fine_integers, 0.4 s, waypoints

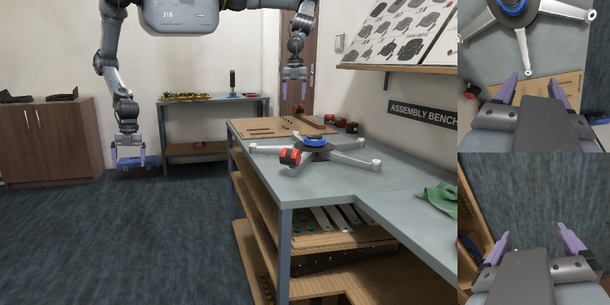R 171 -294 -12, 4 -11 -99, -21 -97 10, 94. L 284 392 203, 1 -1 -100, -62 -79 0, 64. Base. Camera 1324 -354 363, -88 37 -30, 40 92 -3
17130,-29448,-1184,30165,-3119,724,9400,28420,39234,20321,29657,-10203,272,6450,0,0,0

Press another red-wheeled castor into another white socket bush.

17133,-29471,-1179,30154,-3116,729,9400,16548,48605,20448,30176,-8708,469,6750,8,1,0
